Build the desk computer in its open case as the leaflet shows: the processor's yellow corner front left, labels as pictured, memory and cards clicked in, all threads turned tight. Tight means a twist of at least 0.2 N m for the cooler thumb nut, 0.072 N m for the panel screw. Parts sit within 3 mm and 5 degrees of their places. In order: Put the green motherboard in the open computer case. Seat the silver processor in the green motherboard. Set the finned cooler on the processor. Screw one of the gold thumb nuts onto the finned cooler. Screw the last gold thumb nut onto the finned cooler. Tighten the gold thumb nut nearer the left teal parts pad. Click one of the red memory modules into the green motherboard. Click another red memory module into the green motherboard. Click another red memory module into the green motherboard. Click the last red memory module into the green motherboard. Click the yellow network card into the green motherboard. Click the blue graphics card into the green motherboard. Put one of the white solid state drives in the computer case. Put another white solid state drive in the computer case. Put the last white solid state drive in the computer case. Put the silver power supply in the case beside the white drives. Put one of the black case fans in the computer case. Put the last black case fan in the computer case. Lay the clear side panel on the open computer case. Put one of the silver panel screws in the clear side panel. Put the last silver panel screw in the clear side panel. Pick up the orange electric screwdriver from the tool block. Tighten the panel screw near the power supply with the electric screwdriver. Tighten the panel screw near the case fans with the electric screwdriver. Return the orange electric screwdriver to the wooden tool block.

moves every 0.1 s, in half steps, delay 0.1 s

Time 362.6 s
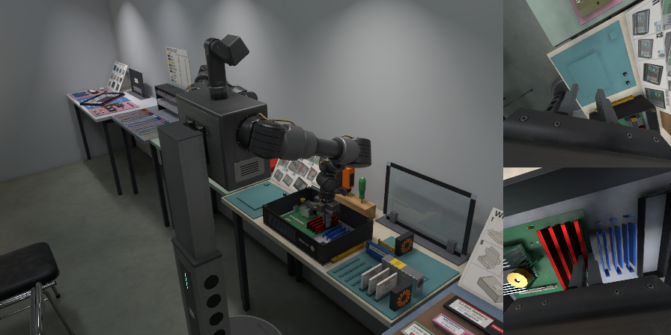C525 R563761639500600500556500417005e582656593 L481713726500600500600500492033e437616756

R502494501
hold
hold
hold
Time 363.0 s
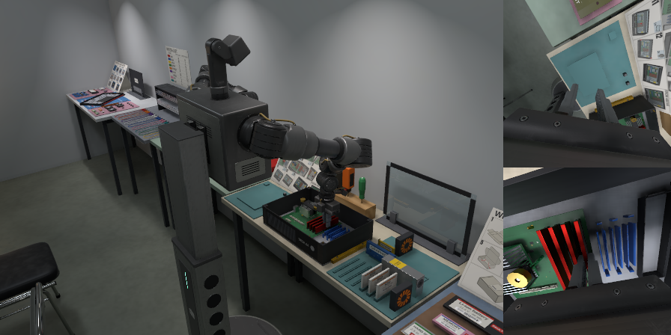C525 R563760639500600500556500417005e582656593 L482713726500600500600500492033e437616756

R502498501
R502502501
hold
hold
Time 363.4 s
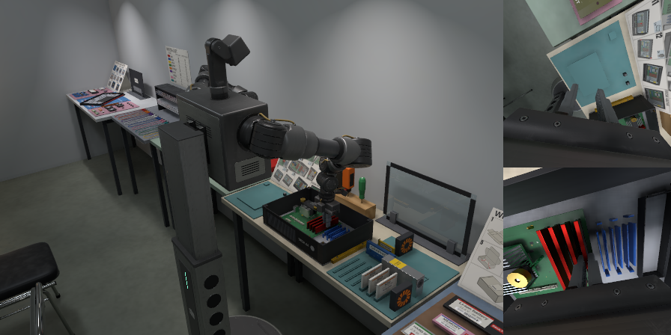C525 R563761639500600500556500417005e582656593 L482713726500600500600500492033e437616756

R502500501500500500510
R502500501500500500505
hold
hold
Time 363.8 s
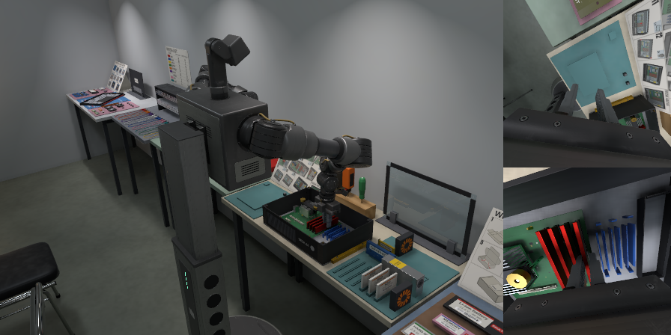C525 R563760639500600500556500417010e582656592 L482713726500600500600500492033e437616756

hold
hold
hold
R498486499
R502468497500502500500
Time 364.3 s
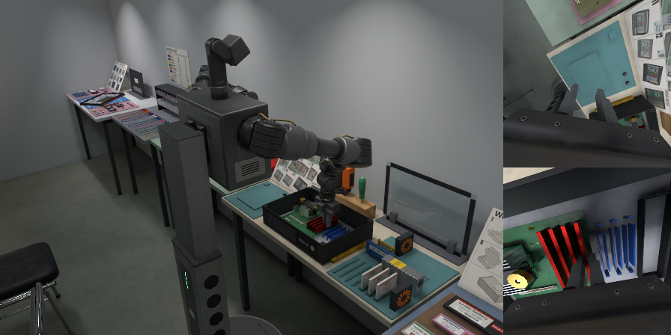C525 R563760639500600500556500417010e582656593 L482713726500600500600500492033e437616756

R521450480500518500500
R543440457500538500516
R569440433500560500500
R585448420500574500500
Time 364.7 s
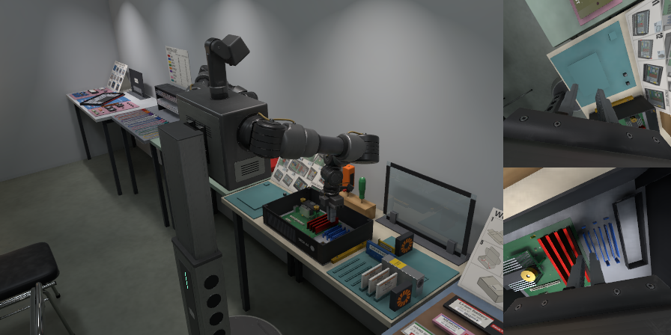C525 R569750634501600500540500408010e587651587 L481713726500600500600500492033e437616756

R593456411499582502500e537466395
R593460411499584502500e528468396
R593472411500584500500e519478400
R595488407500586500500e511488401
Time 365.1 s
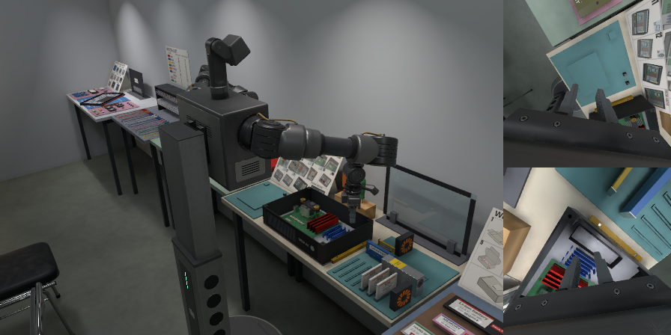C525 R590740614500600500477500403026e595643561 L482713726500600500600500492033e437616756

R598504404500588500500
R595514407500584500500
R585526420500574500500
R567536436498558499500
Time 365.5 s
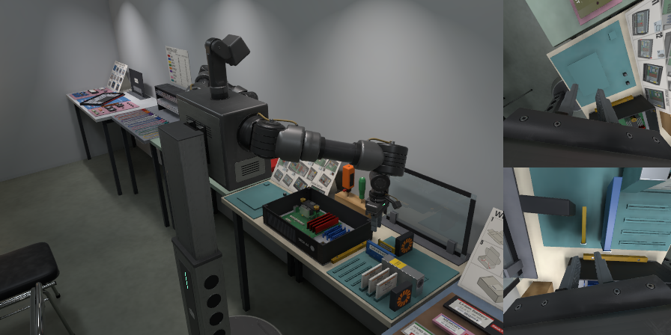C525 R607742597500600500431500428026e596643547 L482713726500600500600500492033e437616756

R538538465498534499500
R512534489
R500520500
hold
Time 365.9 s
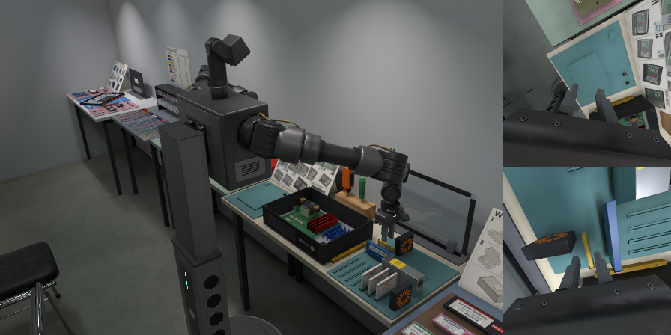C525 R614750591500600500417500444026e594648544 L482713726500600500600500492033e437616756

hold
R500500500
hold
R500512500
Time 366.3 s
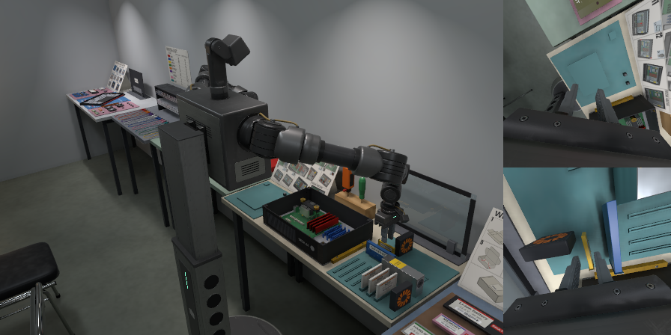C525 R614750591500600500417500444026e594648544 L482713726500600500600500492033e437616756

R497534501
R496546499
R497542501
R500528500
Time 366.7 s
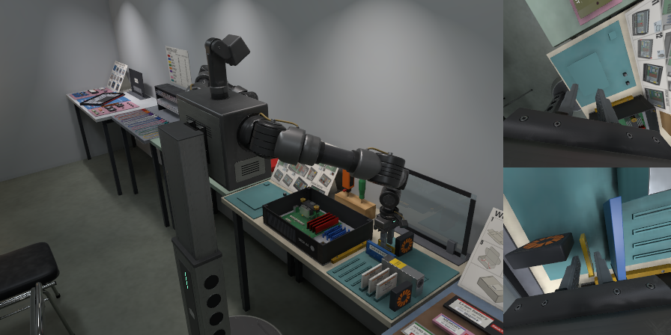C525 R614756591500600499417500444026e593651545 L482713726500600500600500492033e437616756

R500518500
R500510500
hold
hold
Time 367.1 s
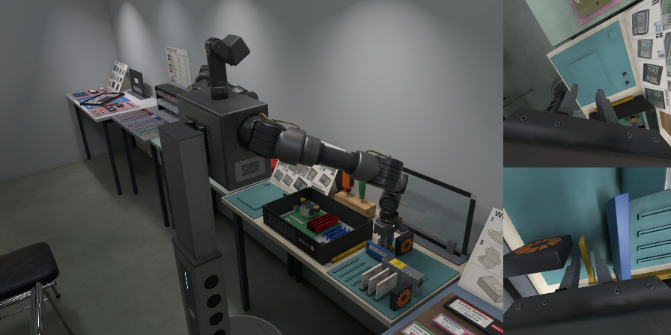C525 R614760591500600500417500444026e592654547 L482713726500600500600500492033e437616756

R500500500500500500474
hold
hold
hold
hold
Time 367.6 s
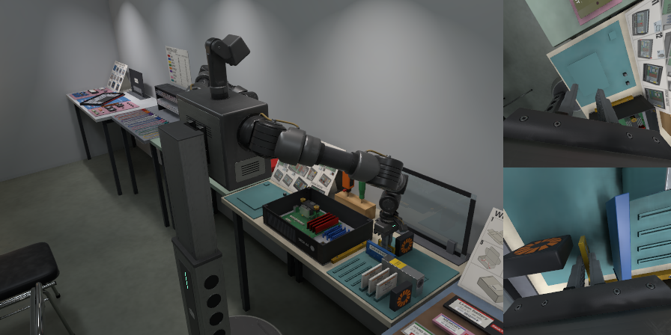C525 R614760591500600499417500444007e592654547 L482713726500600500600500492033e437616756

hold
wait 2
R500462500
R500426500e514450476
R500406500
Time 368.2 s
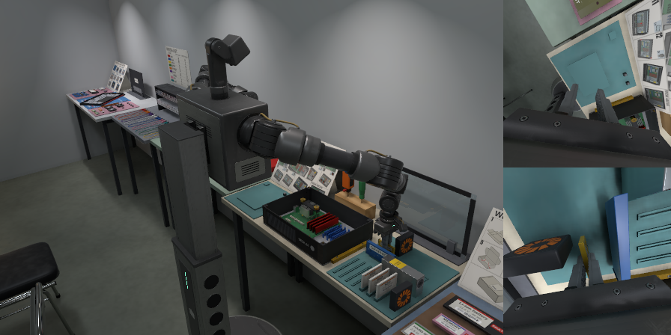C525 R614755591500600500417500444007e594650544 L482713726500600500600500492033e437616756

R497408498
R500406500
R500414500
R500446500
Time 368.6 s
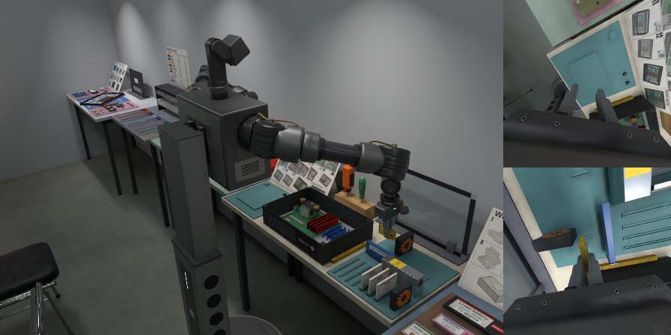C525 R614736591501600500417500444007e596639540 L482713726500600500600500492033e437616756

hold
R500496500
hold
hold
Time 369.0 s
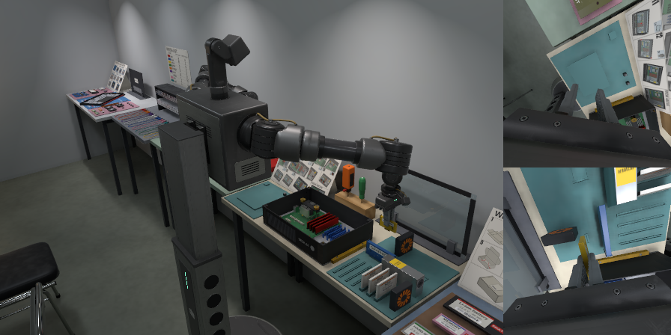C525 R614732591500600500417500444007e596638539 L482713726500600500600500492033e437616756

R481500514
R457500532
R423500557e503508536
R400500578e505500561
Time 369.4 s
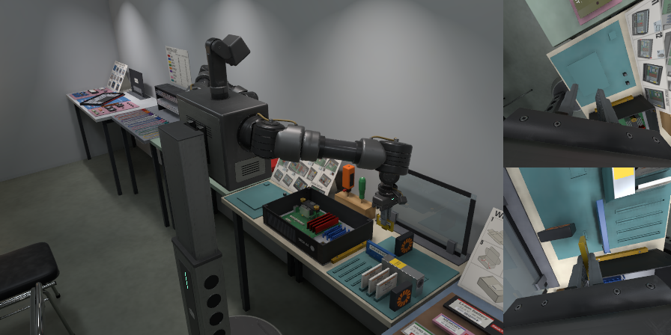C525 R608732595500600500417500444007e596639543 L482713726500600500600500492033e437616756

R385500589e505494583
R381500591e502488602
R382510587e494498609
R385518586
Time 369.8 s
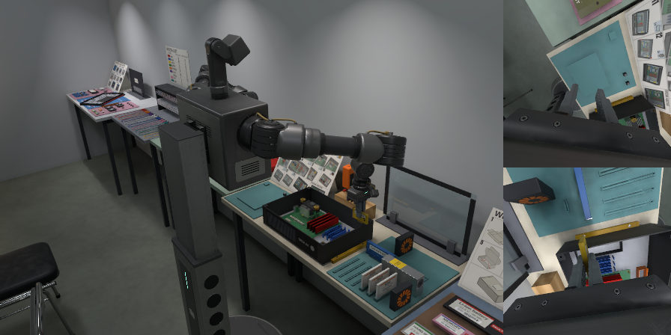C525 R588732610500600500417500444007e597638557 L482713726500600500600500492033e437616756

R386526585
R385532586502500501500e463524624
R386534585e453520625
R387532586e441528621
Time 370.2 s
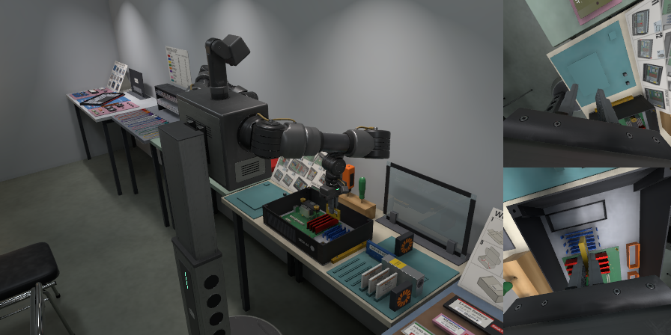C525 R562738630500600500417500444007e589643587 L482713726500600500600500492033e437616756

R386532585e429540614
R388534584e422540606
R388542584
R396546577
